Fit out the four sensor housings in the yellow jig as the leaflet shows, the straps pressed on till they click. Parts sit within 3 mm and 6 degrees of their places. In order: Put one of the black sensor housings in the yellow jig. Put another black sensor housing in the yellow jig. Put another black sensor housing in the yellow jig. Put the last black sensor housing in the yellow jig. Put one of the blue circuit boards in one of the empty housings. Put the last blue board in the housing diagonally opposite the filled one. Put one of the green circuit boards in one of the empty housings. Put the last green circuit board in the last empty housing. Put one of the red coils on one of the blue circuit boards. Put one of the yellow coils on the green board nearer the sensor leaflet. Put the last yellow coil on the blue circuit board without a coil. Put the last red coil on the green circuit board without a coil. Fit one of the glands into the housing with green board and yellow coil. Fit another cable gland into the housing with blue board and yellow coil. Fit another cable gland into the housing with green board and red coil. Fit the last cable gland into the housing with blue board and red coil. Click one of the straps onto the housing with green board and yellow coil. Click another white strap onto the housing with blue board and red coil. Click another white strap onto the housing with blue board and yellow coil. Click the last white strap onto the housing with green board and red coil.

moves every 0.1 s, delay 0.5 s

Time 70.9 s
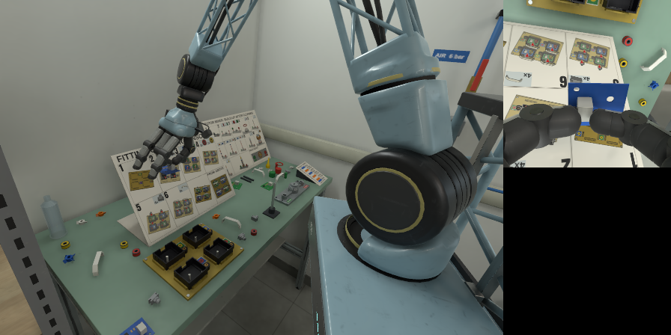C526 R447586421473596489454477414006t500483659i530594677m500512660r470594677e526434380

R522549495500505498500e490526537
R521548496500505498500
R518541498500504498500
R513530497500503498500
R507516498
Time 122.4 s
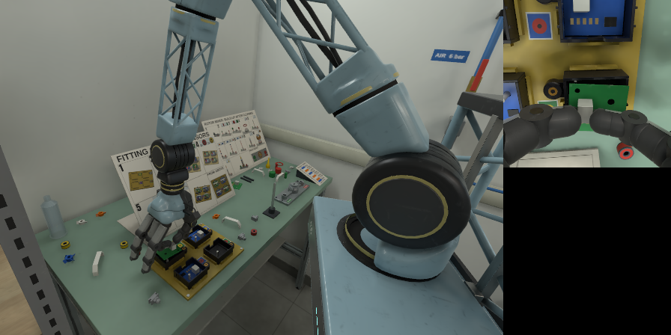C526 R453631388495600494437492423006t500483658i530595676m500512660r470594676e491453377

hold
hold
R500500499501500500500
R500501499
hold
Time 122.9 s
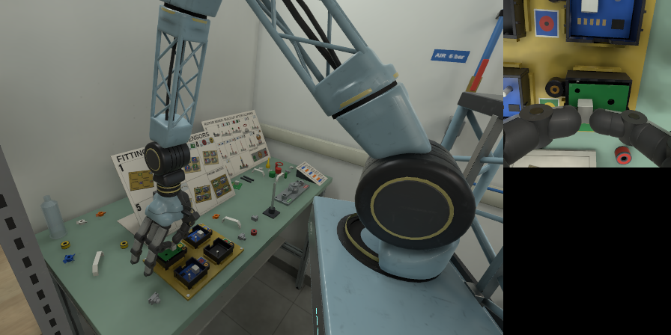C526 R453632388498600497442497419006t500483658i530595676m500512660r470594676e488453373

R501501500
R501504501
R500507500
R500509500
R500509500
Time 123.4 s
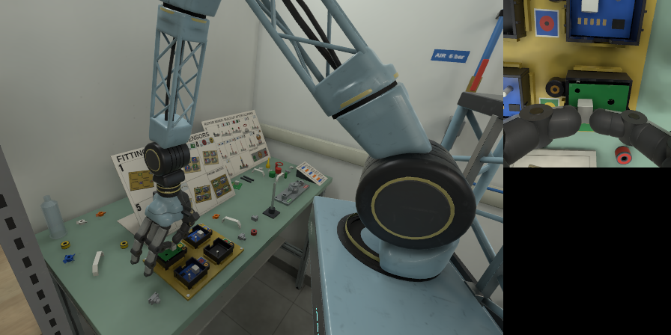C526 R453632387498600498442497419006t500483658i530595676m500512660r470594676e487453371

hold
hold
hold
hold
Rt500504498m500495498
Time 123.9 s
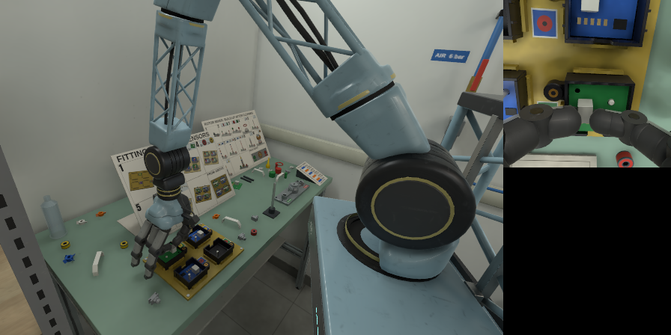C526 R453635388498600498442497419006t500483658i530595676m500512660r470594676e485455373

Rt500501499m500498499
Rt500499500m500501500
hold
Rt500498500
Rt500497500i500511494m500505500r500511494
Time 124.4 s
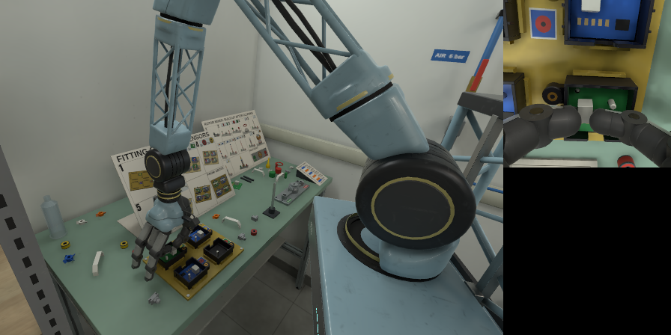C526 R453636388498600498442497419006t500483658i530595676m500512660r470594676e484456373

Rt500495500i500517491m500507500r500520489
Rt500497500i500520488r500520488
Ri500516489r500518488
Ri500512490r500512491
Ri500509493r500508494
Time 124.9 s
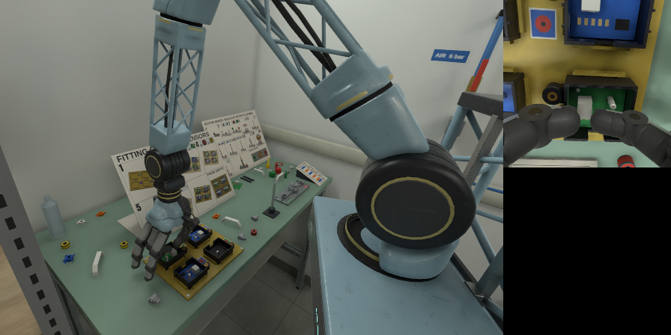C526 R453636388498600498442497419009t500481658i530595676m500513660r470595676e484456373

Ri500506495
Rr500502498
hold
Ri500502498
R500498500t500499500m500501500
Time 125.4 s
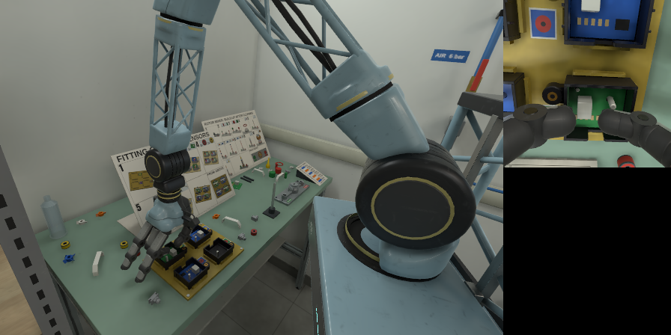C526 R453636388498600498442497419019t500478658i530620661m500520660r470622660e485456373

R500485500t500495500i500504496m500505500
R500470500
R502452502500503500500
R504442506500507500500i500504496
R506437513500515500500
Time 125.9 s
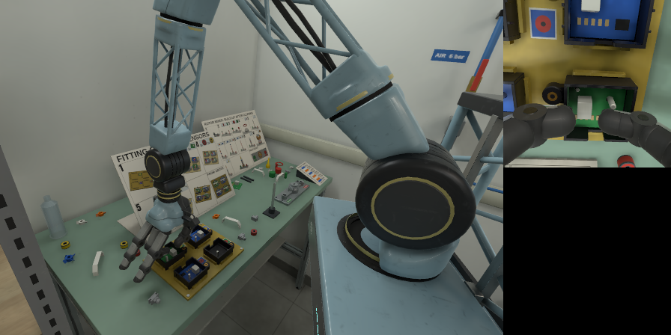C526 R453636388498600498442497419019t500478658i530622660m500520660r470624657e484456373

R509439520500523500500e542466473
R512445528500531500500
R514454533499537500500
R515465536500540500500
R516474537500541500500
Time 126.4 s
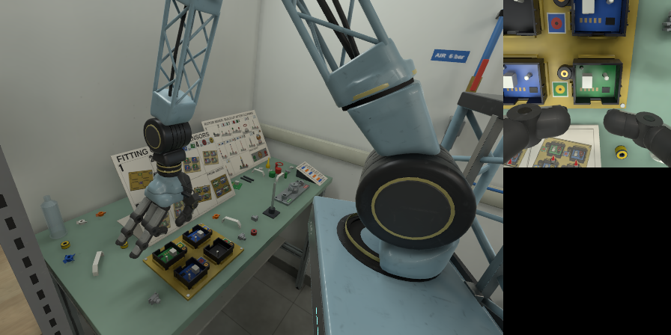C526 R454614389497600499436497423028t500473658i530622659m500525660r470625657e497443366

R516481536500541500500
R516486537501540499500
R515491537501540499500
R515494536501540500500
R516497536502540500500
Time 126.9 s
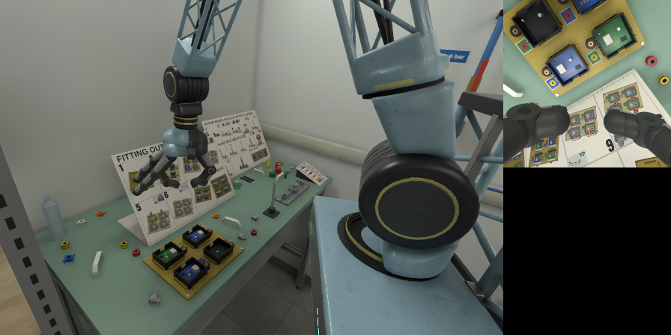C526 R462590405495600501403495475028t500473658i530622659m500525660r470625657e516430355

R516498536502540499500
R515500535501540499500e480510501
R515500536502540500500e477512502
R516500536502540499500
R515500536502540499500
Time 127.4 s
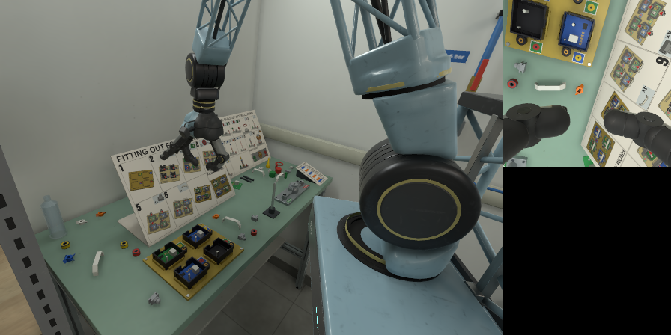C526 R471584424496600504412494547028t500473658i530622659m500525660r470625657e517429355

R515501536501540499500
R515500536501540499500
R515500536501540499500
R515500536502540499500
R515500537501540498500
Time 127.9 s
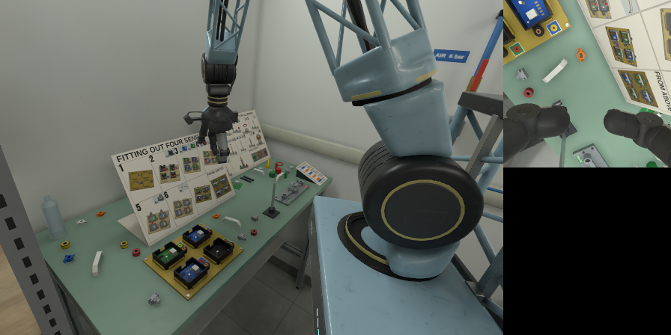C526 R480583442501600507468494594028t500473658i530622659m500525660r470625657e506434356

R516500537501540498500
R516501537501539499500e474531522
R516500537501539499500
R515500537500540499500
R515502538500540499500
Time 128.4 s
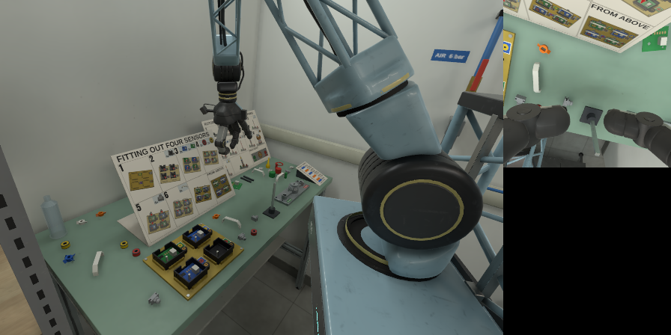C526 R489583461508600505540492591028t500473658i530622659m500525660r470625657e493445363

R515510539500540499500
R512519540500538499500
R504536536500529499500
R497551530500518500500e491548536
R491560523500508500500
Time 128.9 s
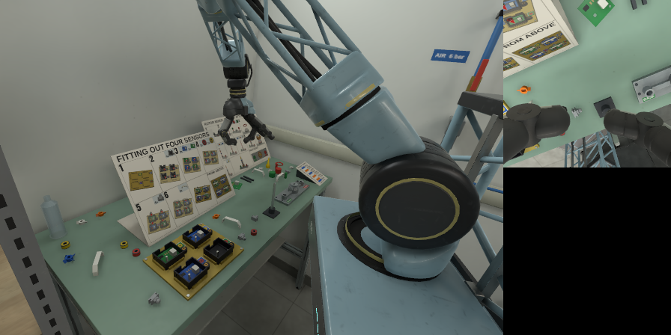C526 R498583480511599498591491540029t500473658i530622659m500525660r470625657e481461377

R487563518
R486562515
R488560513502499501500e496539518
R491549509e496533513
R495535505
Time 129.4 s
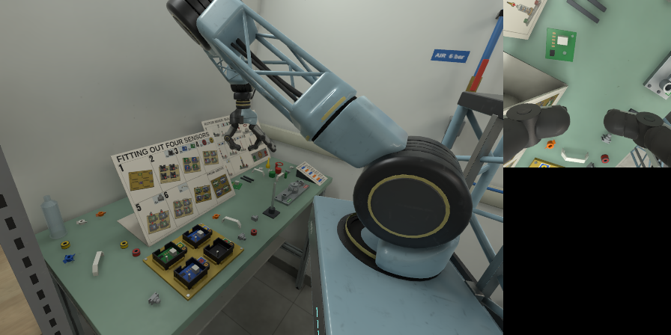C526 R501601499510599491599489488029t500473658i530622659m500525660r470625657e476484398

R498518501
hold
hold
hold
R500508499
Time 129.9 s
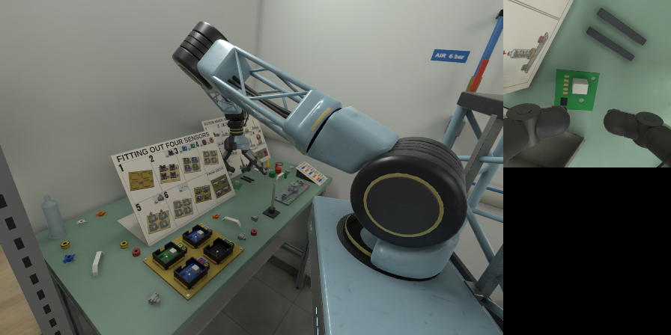C526 R496630506510599491599489488029t500473658i530622659m500525660r470625657e474507410

R500517499
R500520499
R500517500
R501510499
hold
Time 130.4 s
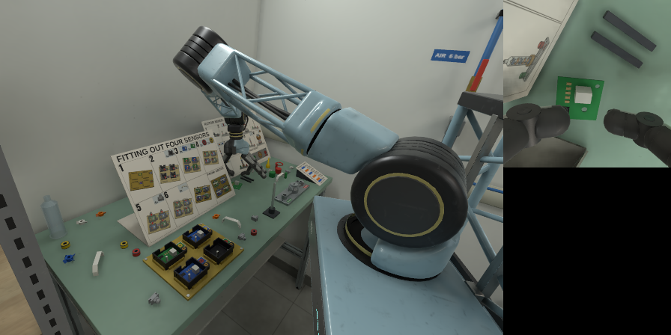C526 R495633506509599492599490488029t500473658i530622659m500525660r470625657e474509411

hold
hold
hold
R500500501
hold
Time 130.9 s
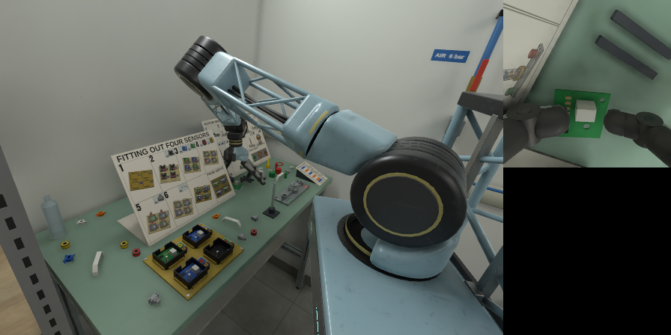C526 R495641506510599492599490488029t500473658i530622659m500525660r470625657e474514413

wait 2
Rt500505500i500503497m500496500
Rt500506500m500495500
R500500500m500495500
Rt500504500i500503497m500495500
Rt500503500m500495500
Rt500503500m500495500
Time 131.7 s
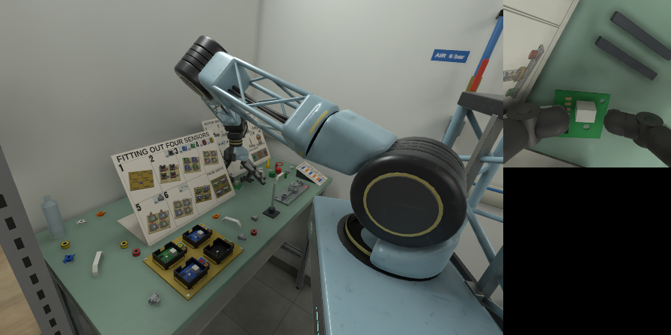C526 R495641506509599492599490488029t500473658i530622659m500525660r470625657e474514413

Rt500503500m500495500
Rt500504500m500495500
Rt500500499m500498499
Rt500501498i500503498m500496497r500497503
Rt500503497i500498502m500493495r500493506
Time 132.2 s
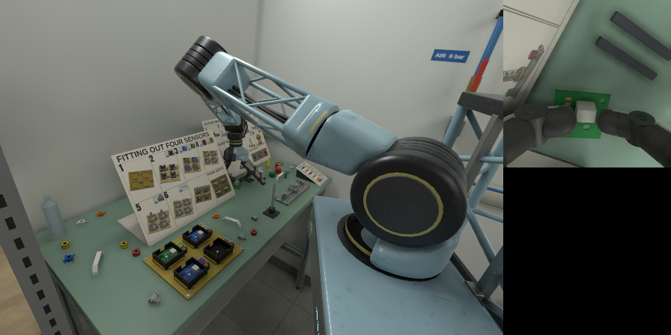C526 R495641506509599492599490488015t500479658i530621661m500518660r470625657e474514413

Ri500493505r500493506
R500493499t500505498i500492506m500493496r500492506
R501479499i500492506r500492506
R503464496i500492505r500492506e499478490
R506455490i500492505r500492505e499469484
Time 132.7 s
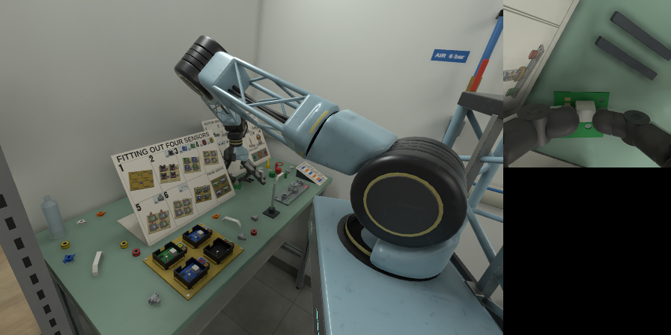C526 R495641506509599492599490488011t500481658i530621660m500515661r470624657e474514413

R509451485i500492505r500492505e500464481
R511449483i500492505r500492505e501462479
R511451480499501500500i500492504r500492505e502463478
R510453476e502463475
R508459469499502499500
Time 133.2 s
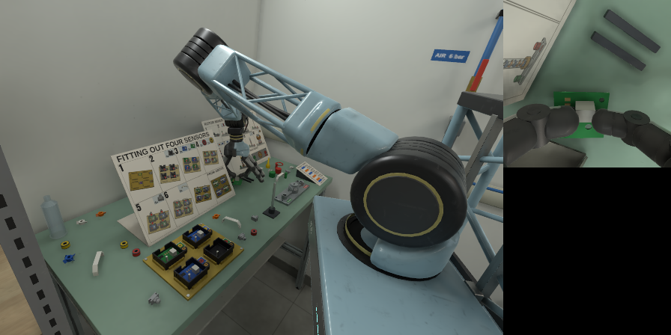C526 R496633505509599492599490488010t500481658i530611668m500514660r470612667e474508410

R504468459499504499500i500496502r500499500
R500480452499505499500
R497490447499506499500r500499500
R495497446499506499500r500497501e491483458
R494500445499506499500e492486458
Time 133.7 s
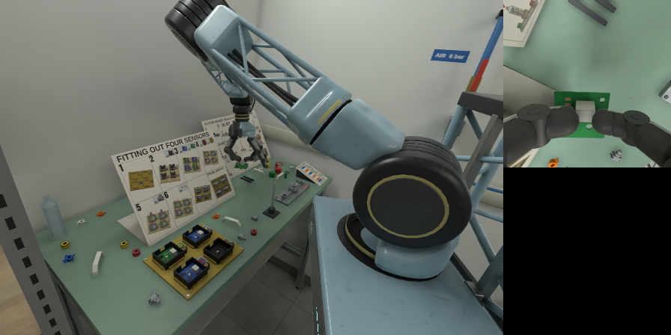C526 R501608496508599493599491487010t500481658i530599675m500514660r470601674e474488399

R493500445499507499500r500496501e494485458
R494500446499507499500e496485459
R494500446499506500500e498485459
R494501446499506500500
R494500446499507499500
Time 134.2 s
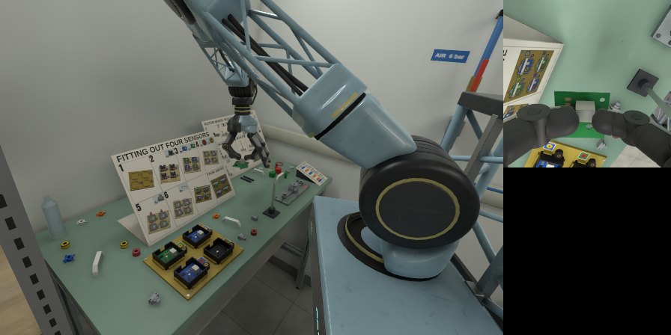C526 R500598471508599492597491479010t500481658i530595677m500514660r470598675e472473378

R495500446499506499500
R494501447499506499500
R495504447499506500500e504492458
R495511448499506500500e502496461
R495519450499506499500
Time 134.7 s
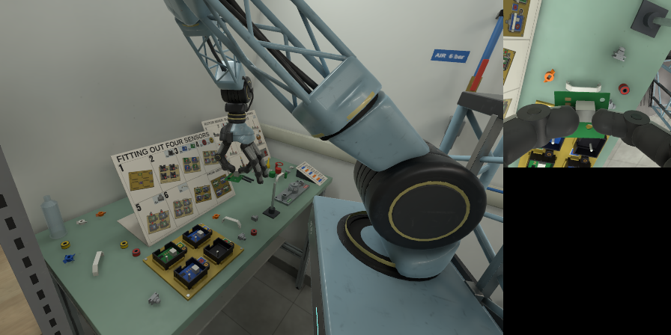C526 R496598443506599491594491467010t500481658i530595677m500514660r470594676e470464356

R495527456499506499500
R496536463500505500500
R497543472500503500500
R498548480500502500500e478527508
R499545488e478529513
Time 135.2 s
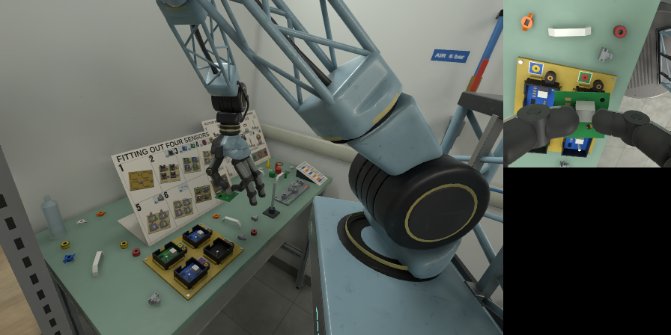C526 R492600414506599490589491456010t500481658i530595677m500514660r470594676e472459333

R500537494e482525515
R500524498e489517512
R500510500e495508506
Re499502502
hold
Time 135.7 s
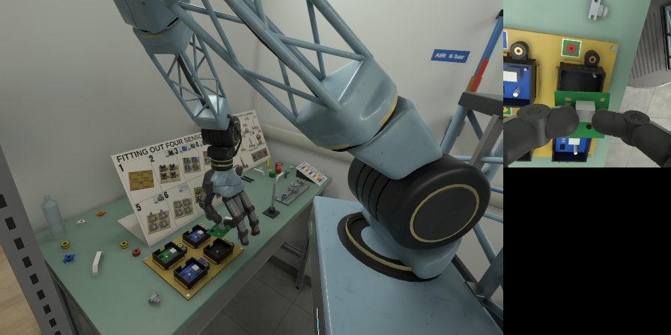C526 R490618397506599489586490450010t500481658i530595677m500514660r470594676e465467328

R500500500
R500500500500502501500
R501500500501503502500
R502500501501504503500
R502500501501504504500
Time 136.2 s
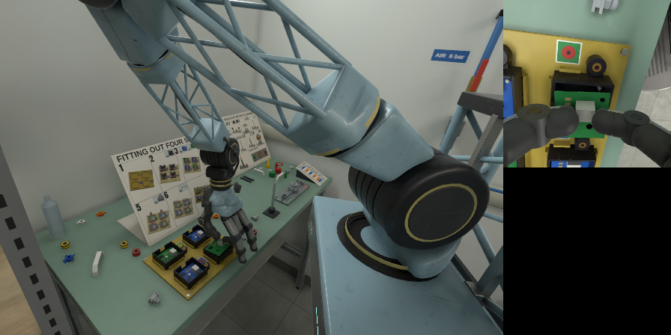C526 R489631395506599489586490449010t500481658i530595677m500514660r470594676e459474332

R501500502501505504500
R501501501502505503500
R501501500501503502500
hold
R500499501
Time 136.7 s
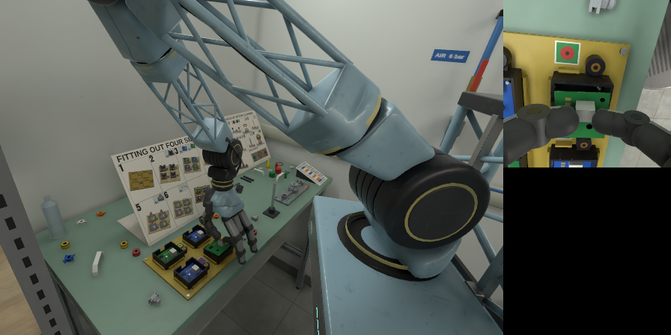C526 R490632395503599490584492446010t500481658i530595677m500514660r470594676e460473334

hold
hold
R500501500501500500500
R500502500
R500505499501500501500
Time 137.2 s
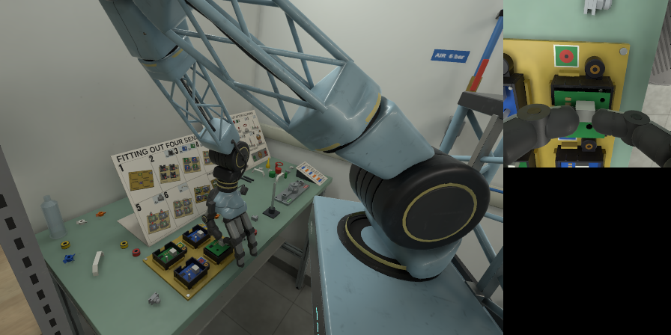C526 R490632395498600492581497441010t500481658i530595677m500514660r470594676e461472337

R500508500
R501510500
R500509500
R500505500
hold
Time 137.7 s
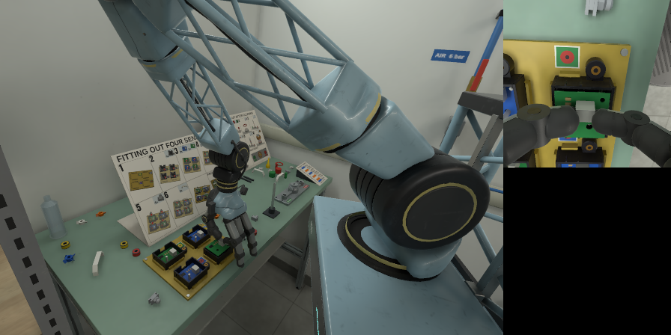C526 R490632395497600493581498441010t500481658i530595677m500514660r470594676e461472336

hold
R500500500t500504498m500495498
Rt500501499m500498499
Rt500499500m500501500
hold
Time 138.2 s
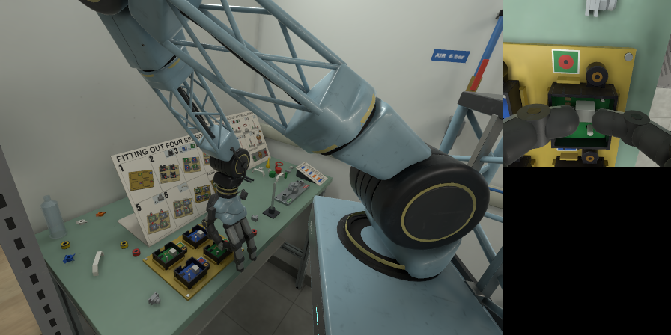C526 R490636395497600493581498441010t500481658i530595677m500514660r470594676e459475338

Rt500498500m500502500
Rt500497500i500511494m500504500r500511495
Rt500495500i500517491m500507500r500520489
Ri500517490r500517490
Rt500498500i500516489r500516490
Ri500513490r500511492
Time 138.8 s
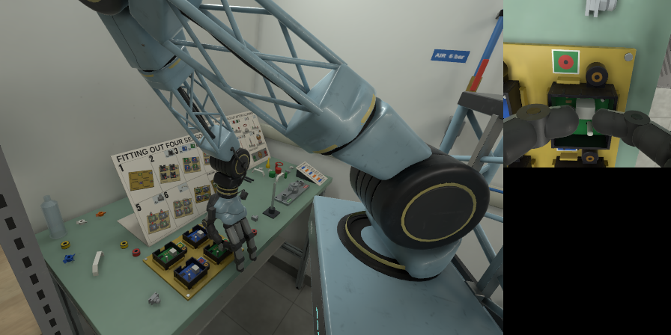C526 R490636395497600493581499441011t500480658i530595677m500515660r470594676e459475338

Ri500511491r500510492
hold
Rr500503497
Rr500503497
hold
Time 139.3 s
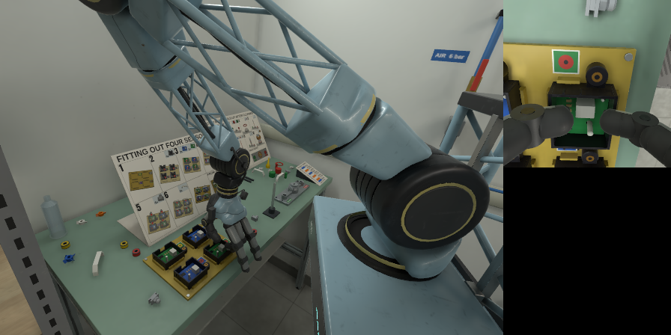C526 R490636395497600493581499441023t500476658i530613666m500522660r470614665e459475338

R500498500r500507494
R500489500e506492494
R500480500r500505496e511483490
R501476499r500503497e514479489
R501479499
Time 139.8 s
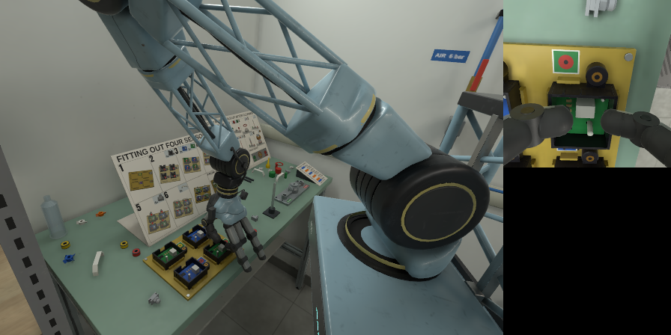C526 R490636395497600493581499441023t500476658i530624657m500522660r470618663e459475338

R500488500
hold
hold
hold
hold
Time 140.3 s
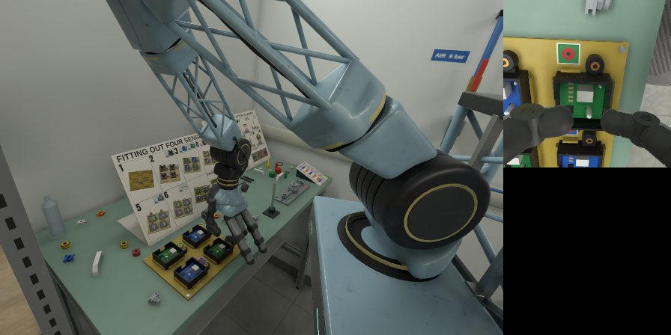C526 R490628395496600493581499441023t500476658i530624657m500522660r470624658e463469335

hold
hold
R501500500500499499500
R503500500
R504501500499498499500e501499505
R506502500499496499500e502498508
